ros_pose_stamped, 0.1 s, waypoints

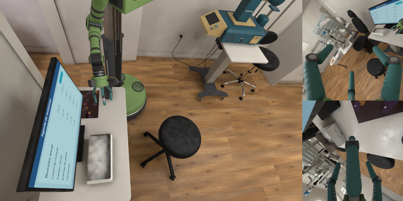R 283 -465 901, 56 -39 -73, -60 41 -68, 85. L 427 78 1459, 38 -88 -28, -90 -30 -31, 102. Camera 659 -742 1685, -20 50 -84, 78 60 17
right_pose: {position: {x: 0.2834, y: -0.4646, z: 0.9007}, orientation: {x: -0.432, y: 0.823, z: -0.327, w: 0.167}}
right_gripper: {position: 0.0853}
left_pose: {position: {x: 0.4270, y: 0.0777, z: 1.4588}, orientation: {x: 0.588, y: -0.541, z: 0.550, w: 0.243}}
left_gripper: {position: 0.1020}

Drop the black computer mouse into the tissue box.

right_pose: {position: {x: 0.2815, y: -0.4631, z: 0.8997}, orientation: {x: -0.433, y: 0.824, z: -0.325, w: 0.168}}
right_gripper: {position: 0.0903}
left_pose: {position: {x: 0.4279, y: 0.0759, z: 1.4584}, orientation: {x: 0.588, y: -0.541, z: 0.550, w: 0.243}}
